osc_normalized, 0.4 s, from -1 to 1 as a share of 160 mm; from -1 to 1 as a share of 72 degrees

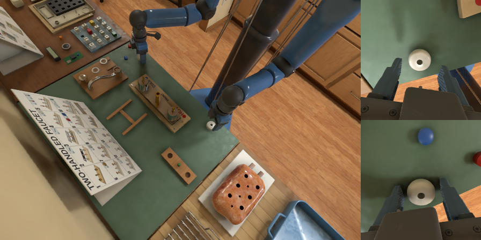R 382 -346 896, 0 0 -100, -36 -93 0, 62. L 385 173 939, 0 0 -100, -50 -87 0, 63. Base. Camera 806 243 1702, -37 -21 -91, -71 69 13

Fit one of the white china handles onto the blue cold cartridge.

[-0.004, 0.002, -0.004, 0.000, 0.000, 0.000, 0.31, 0.000, 0.000, 0.000, 0.000, 0.000, 0.000, -0.33, 0.000, 0.000, 0.000]
